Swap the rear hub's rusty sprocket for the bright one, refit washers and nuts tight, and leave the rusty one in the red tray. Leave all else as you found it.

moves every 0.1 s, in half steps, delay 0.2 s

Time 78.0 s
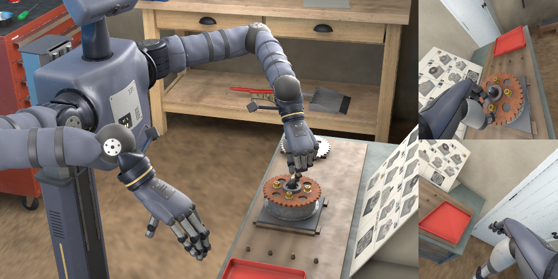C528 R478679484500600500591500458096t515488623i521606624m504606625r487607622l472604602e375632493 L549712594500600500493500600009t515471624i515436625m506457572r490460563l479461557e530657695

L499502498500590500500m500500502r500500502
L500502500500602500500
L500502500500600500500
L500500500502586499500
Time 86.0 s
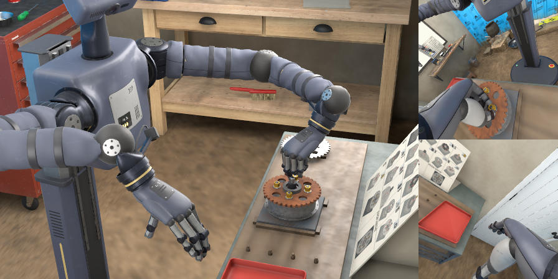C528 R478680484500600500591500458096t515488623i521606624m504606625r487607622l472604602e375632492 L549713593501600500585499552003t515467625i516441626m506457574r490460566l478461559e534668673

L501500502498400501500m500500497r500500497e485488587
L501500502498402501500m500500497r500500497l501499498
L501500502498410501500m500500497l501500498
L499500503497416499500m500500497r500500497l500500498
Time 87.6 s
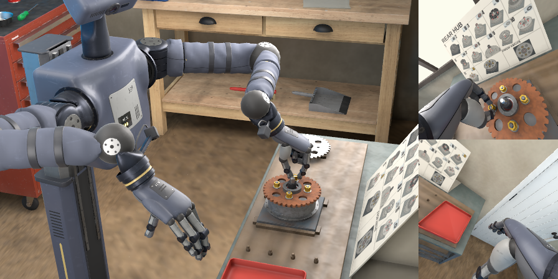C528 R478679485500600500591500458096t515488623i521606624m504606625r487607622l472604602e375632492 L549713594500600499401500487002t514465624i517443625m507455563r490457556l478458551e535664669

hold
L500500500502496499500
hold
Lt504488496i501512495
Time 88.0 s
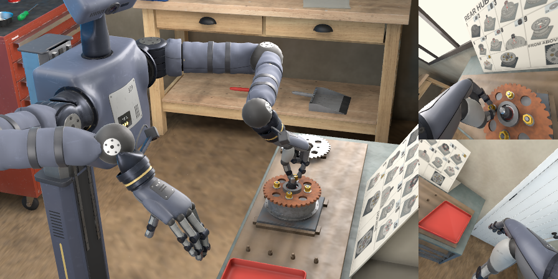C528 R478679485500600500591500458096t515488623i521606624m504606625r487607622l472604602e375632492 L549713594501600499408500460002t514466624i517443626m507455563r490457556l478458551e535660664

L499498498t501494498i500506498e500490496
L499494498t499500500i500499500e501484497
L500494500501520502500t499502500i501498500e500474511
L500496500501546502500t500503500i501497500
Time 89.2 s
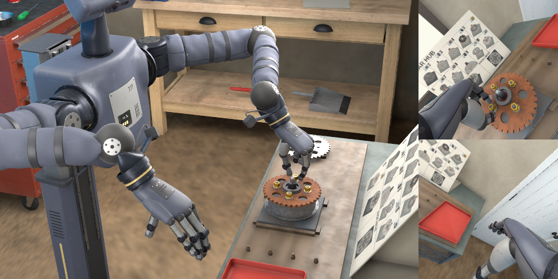C528 R478679485500600500591500458096t515488623i521606624m504606625r487607622l472604602e375632492 L548713594500600501430499571008t514470624i516436626m507457566r490458558l478460553e531655693

L502498499498576501500m500500502r500500502l500500503
L503500501498574501500r500500502
L500500500498576501500m500500502r500500502l500500502e506538482
L499500498500578500500m499500502e508556468
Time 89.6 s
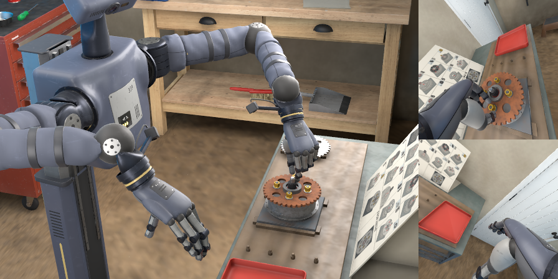C528 R478679484500600500591500458096t515488623i521606624m504606625r487607622l472604602e375632492 L549712594500600501483499599008t515470624i516436626m507457570r490459563l479461558e530657695

L499502498500586500500i499499500m499500502r500501501
L500502500500598500500i499498500m500499502r500501501
L500500500500602500500
L499500498500592500500i499498500m500499501
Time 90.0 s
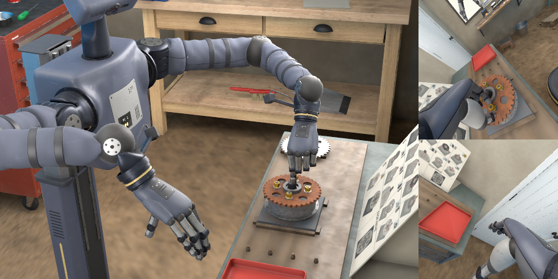C528 R478679485500600500591500458096t515488623i521606624m504606625r487607622l472604602e375632492 L549713594500600500552500585008t515470624i515437625m506457573r490460565l478461560e533666685

L500500500502574499500i500499500
L501500502502550499500i500501500
L500500500502530499500i500501500
hold
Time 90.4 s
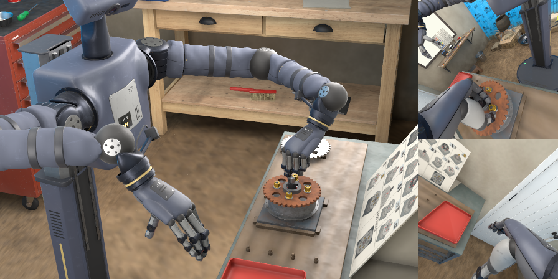C528 R478679484500600500591500458096t515488623i521606624m504606625r487607622l472604602e375632492 L549713593500600499588500548010t515470624i515435625m506456574r490460566l478461560e535667670

R500500500
hold
hold
L501502502t500496500i500505500
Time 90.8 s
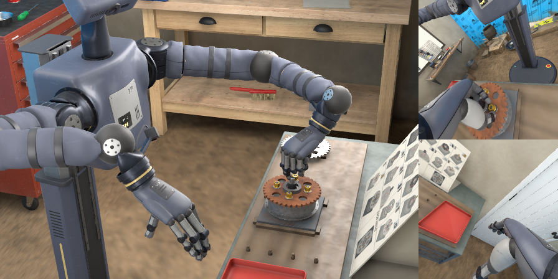C528 R478679484500600500591500458096t515488623i521606624m504606625r487607622l472604602e375632492 L549713593500600500592500540009t515470624i515436625m506456574r490460566l478461560e535667668

L501504502
Li501506500
L500502500500494500500t500497501i501506500
L500502500500474500500t500497501i500501500e500496526
L501502502500450500500t500499500i500504499
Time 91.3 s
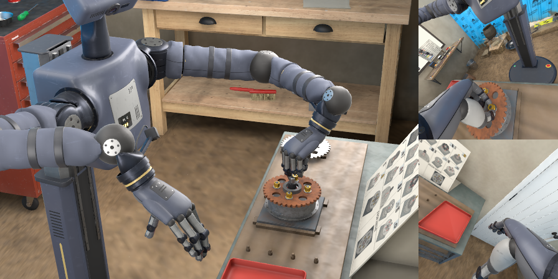C528 R478680484500600500591500458096t515488623i521606624m504606625r487607622l472604602e375632492 L549713594500600500591500542003t515467624i516440626m506456574r490460566l478461560e535667668

L501500502500424500500t501494497i501509497m500500499r500500499l500500499
L501500502500406500500t502489496i503515495m500500497r500500497l501500497
L501500502500402500500t502487495i503516494e485484587
L501500502497402499500m500500497r500500497
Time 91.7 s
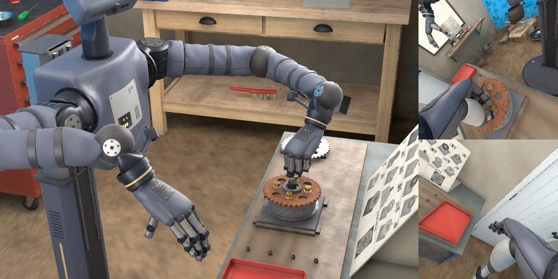C528 R478680484500600500591500458096t515488623i521606624m504606625r487607622l472604602e375632492 L549713593500600501558499582002t515465624i516442626m506456573r490460565l478461559e533667682

L500500504497408499500m500500497r500500497l501500498
R501500502 L500500504498416501500i501514495m500500497l501500498
L501500502500422500500i501513495m500500497r500500497l500500498
L503502501500422500500t504487496m500500497r500500497l500500498
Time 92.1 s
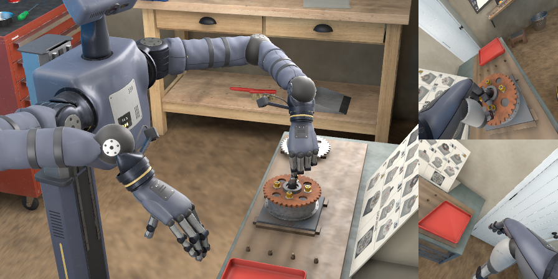C528 R478680484500600500591500458096t515488623i521606624m504606625r487607622l472604602e375632492 L548713594500600500493500600001t513465624i517443625m506456569r490460561l479461556e530663695

L501500502499420498500
L499500503502414499500m500500497r500499498l500499498
L498500501500408500500
L500500500500402500500t502488496m500500497l500499498
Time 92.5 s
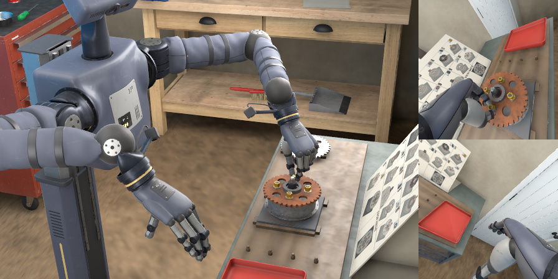C528 R478680484500600500591500458096t515488623i521606624m504606625r487607622l472604602e375632492 L549713594500600500438500578001t515465624i516442626m506456566r490460558l479460553e531661694

L500500500502400499500m500499498r499499499
L499500498502398499500
L499500498502398499500e512508399
L499500498503408501500r500499499l500499499e507494408
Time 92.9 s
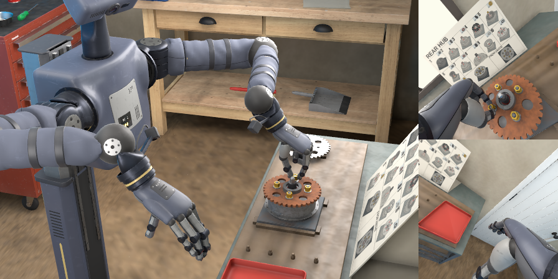C528 R478680485500600500591500458096t515488623i521606624m504606625r487607622l472604602e375632492 L549713594500600499400500506002t515465624i516443625m506455563r490459557l478459551e534664679

L497500499503426501500e503470425
L498500501502452499500e501464452
L500500500502478499500
hold
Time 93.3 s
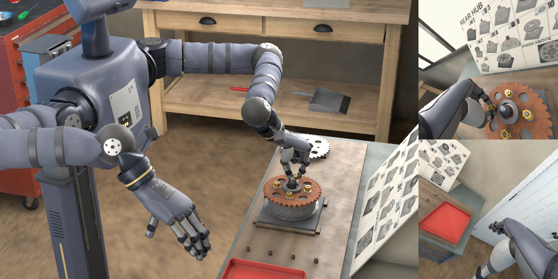C528 R478680484500600500591500458096t515488623i521606624m504606625r487607622l472604602e375632492 L549713594501600500408501461002t515465624i516443625m506455563r490458556l478458551e535659664

R500498500 L500500500501500502500
Lt502488496r500499500
L499498498t501494498i501506498
L499494498t500501500i500499500r500501500e501486497
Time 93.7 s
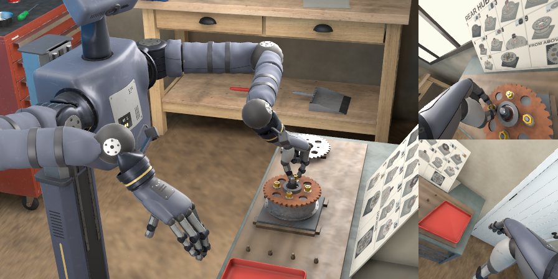C528 R478679484500600500591500458096t515488623i521606624m504606625r487607622l472604602e375632493 L549713594500600500408500460002t515466624i516443625m506455563r490458556l478458551e535659663

L500494500500518500500t500502500i500498500r500501500e499468509
L500496500500544500500t500503500i500498500
L499498503500572500500t500503500i499497500
L499500503500594500500
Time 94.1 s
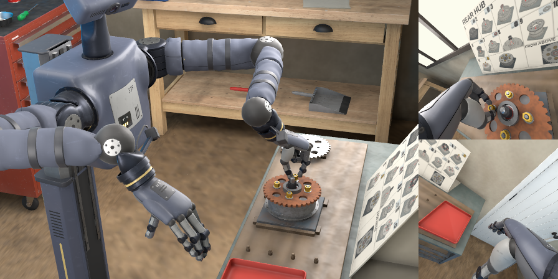C528 R478680484500600500591500458096t515488623i521606624m504606625r487607622l472604602e375632492 L549713593500600500403500474005t515468624i516440626m506455563r490458556l478458551e535655667

L500500504500606500500t500501500
L501500502498612501500i500498500m500501503r500501502l500501502
L500498500498606501500r500501503l501502505e480500587
R500500500 L500498500498594501500m500501507r500501507l500501504
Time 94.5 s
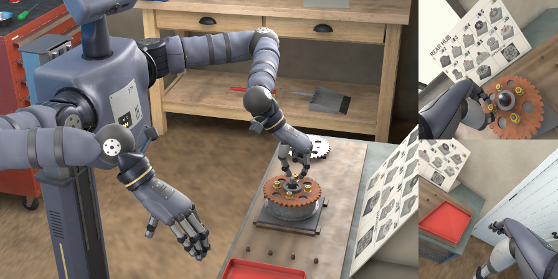C528 R478679484500600500591500458096t515488623i521606624m504606625r487607622l472604602e375632492 L549713594500600501412500548008t515470624i515438626m506455564r490459556l478459551e533655686

L500500500498588501500m500500505r500501506
L500502500498582501500m500500503l501502503
L503500501498576501500t500501501m500500502r500500502l501502503
L503498501498574501500m500500502r500500502l501501503
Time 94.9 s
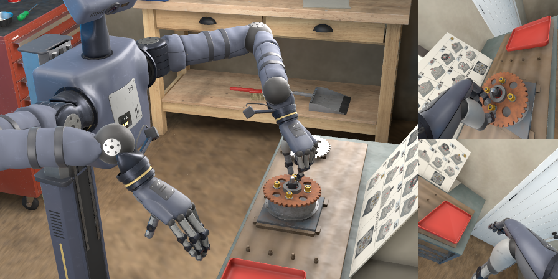C528 R478680484500600500591500458096t515488623i521606624m504606625r487607622l472604602e375632492 L548713594500600501462500592009t515470624i515436626m506456570r490460563l478460555e530655695

L502498499500576500500
L499500498500580500500i500499500m500500502e508556468
R499500498 L499502498500584500500m500500502r500500501l500499501e510570452
L501504502500596500500
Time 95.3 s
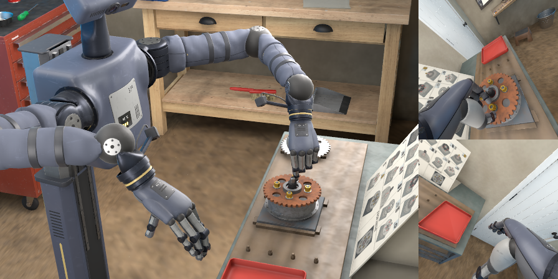C528 R478679485500600500591500458096t515488623i521606624m504606625r487607622l472604602e375632492 L549712594501600500518500598010t515471625i515436626m507456572r490460565l479461558e531661692

L501502502500602500500m500500502
L499502498500592500500
L499500498502576499500
L500500500504554498500e504486444
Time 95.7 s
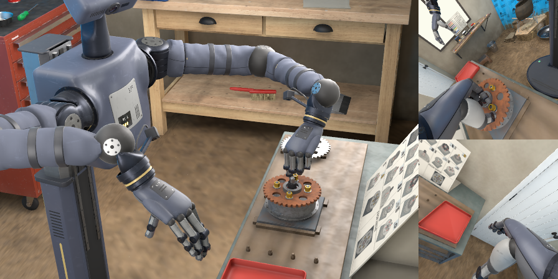C528 R478679484500600500591500458096t515488623i521606624m504606625r487607622l472604602e375632492 L549713594500600499577501564010t515471625i515436625m507456574r490460566l479461559e534668676

L500498500502532499500
L501498502502514499500
L501500502
hold
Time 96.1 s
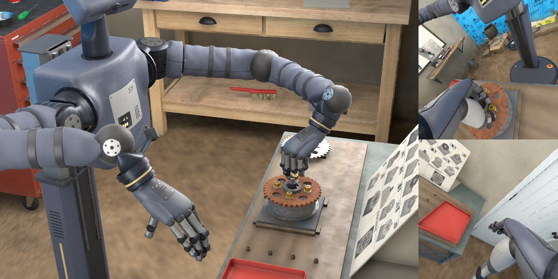C528 R478679484500600500591500458096t515488623i521606624m504606625r487607622l472604602e375632492 L548712594500600500592500540010t515471625i515436626m507456574r490460566l479461559e535667668

hold
L500502500t500493500i500505500
L500506500e501492502
L500506500500498500500t500493500i500506500e501494502
L501500502500494500500t501499499i501506500
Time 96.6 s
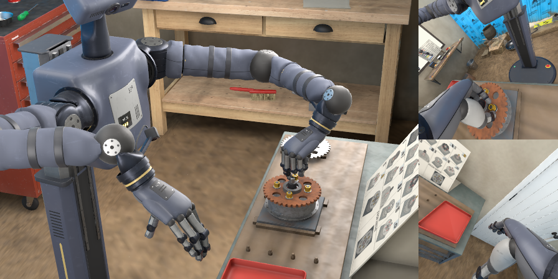C528 R478680484500600500591500458096t515488623i521606624m504606625r487607622l472604602e375632492 L549713594500600500592500540004t515467625i515439626m507456574r490460566l479461559e535666668

L499500503500474500500t501495499i501504499
L500500500500450500500t501490497i501509497m500500498r500499498l500500499
L501500502499424498500t502484495i502513495m500500497r500500497l500500497
L501500502499406498500t502483494i502514494l501500497e488496590
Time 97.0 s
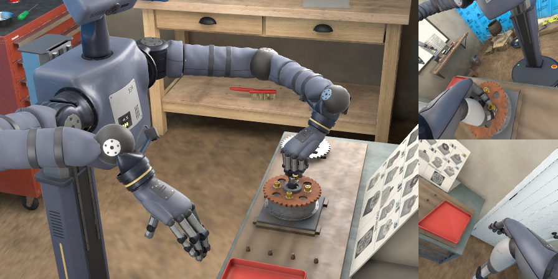C528 R478680484500600500591500458096t515488623i521606624m504606625r487607622l472604602e375632492 L549713593500600501578499563002t515465625i516441626m507456573r490460565l479461559e534667673

L501500502498402501500i503515494m500500497r500500497
L500500500498402501500m500500497r500500497l501499498e484478574
L500500500497410499500m500500497l500500498
L500500500497418499500m500500497r500500497l500500498
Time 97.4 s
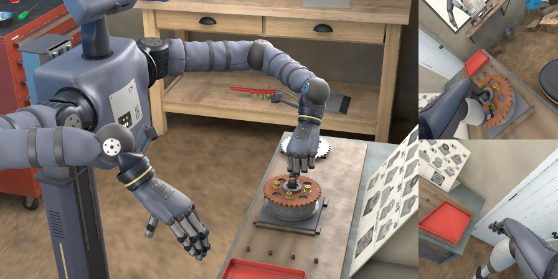C528 R478679484500600500591500458096t515488623i521606624m504606625r487607622l472604602e375632492 L549713594500600501516499599000t514464624i517442625m507456570r490460561l479460555e532664690

L500500500498420501500i501514495m500500497l500500498
L500500500500420500500
L500500500500420500500t505484495m500500497r500499498l500499498
L500500500500416500500
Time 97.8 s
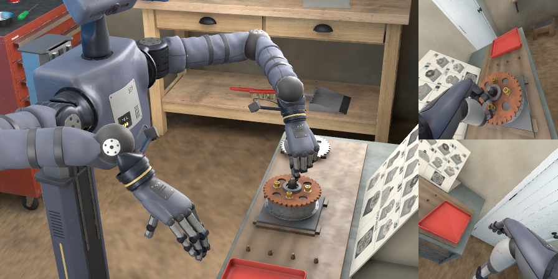C528 R478679484500600500591500458096t515488623i521606624m504606625r487607622l472604602e375632492 L548713594500600500458500591000t513464624i516441625m507456566r490460559l479460553e530660696

L500500500500408500500
L501500497500402500500m500499498r499499498l500499499
L501500497500398500500
L501500497500396500500
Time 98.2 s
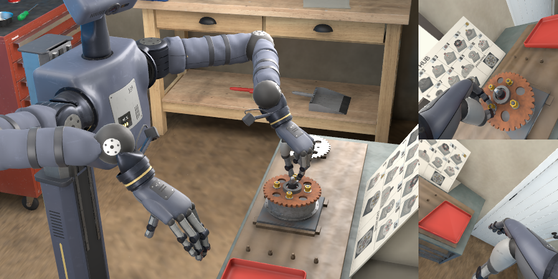C528 R478679485500600500591500458096t515488623i521606624m504606625r487607622l472604602e375632492 L549713594500600500410500543001t515464625i516442625m507455564r490459557l478459551e532661688

L502500499502398499500t502484495r500498499e511510404
L500500500503408501500e507488408
L499502498503426501500e504464427
L500500500502452499500e500468450
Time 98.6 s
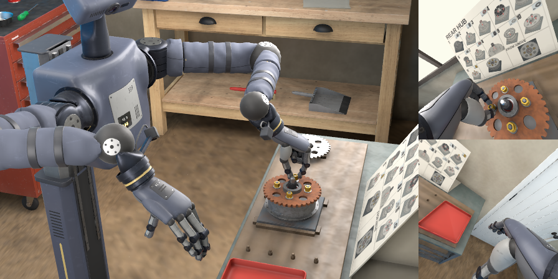C528 R478679484500600500591500458096t515488623i521606624m504606625r487607622l472604602e375632492 L549713594500600499402500481001t515464625i516442625m507455563r490457556l478458551e535662669

L500500500502478499500
L500500500501494502500
hold
Li502514495
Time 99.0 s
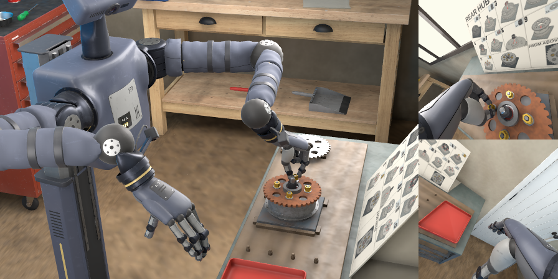C528 R478679484500600500591500458096t515488623i521606624m504606625r487607622l472604602e375632492 L549713594501600500408500460001t514464625i516442625m507455563r490457556l478458551e535658663

L500498500t502492498i501506498e498490496
L500494500t499500500i500499500e500484500
L500494500500518500500t500502500i500498500e499472509
L500496500500544500500t500503500i500498500
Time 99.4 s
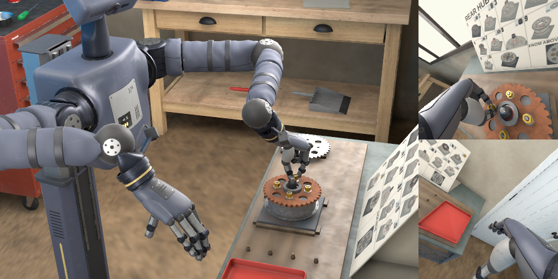C528 R478679484500600500591500458096t515488623i521606624m504606625r487607622l472604602e375632492 L548713594500600500408500460002t514465625i516441626m507455563r490457556l478458551e535656663

L501498502500572500500t500504500i499497500
L501500502500594500500t500505500i499496500m500501503r500502502l500501502
L500500504500606500500t501503500m500502504r500501504l501503503
L499500503500612500500i500499500m499501508r500502507l500502505
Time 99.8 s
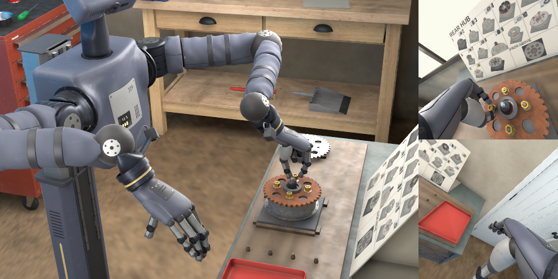C528 R478680484500600500591500458096t515488623i521606624m504606625r487607622l472604602e375632492 L549713593500600500400500509008t514469625i515437626m507455564r490457556l478459551e535653675

L500498500498606501500l500501503
L500498500498592501500r500500504l500500502e483496557
L501500502498584501500m500500502r500500502l501500502
L500500500499580503500m500500502r500500502
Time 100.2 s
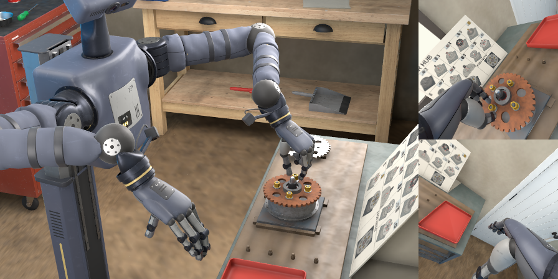C528 R478680485500600500591500458096t515488623i521606624m504606625r487607622l472604602e375632492 L548713594501600501441500580010t515471625i515436626m506456571r490459563l478461556e531653692

L502500499498576501500m500500502
L503500501498574501500m500500502r500500502l500500502
L502498499498576501500r500501501
L499500498500578500500l500500502e508556473
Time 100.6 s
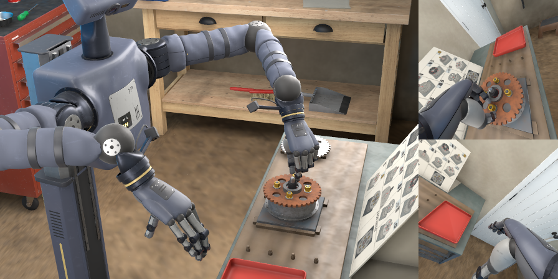C528 R478679484500600500591500458096t515488623i521606624m504606625r487607622l472604602e375632492 L549712594500600500487500599009t515471625i515436626m506457573r490459565l479461558e530655695

L499502498500584500500e510570457
L501502502500596500500
L501502502500602500500
L499500498500594500500
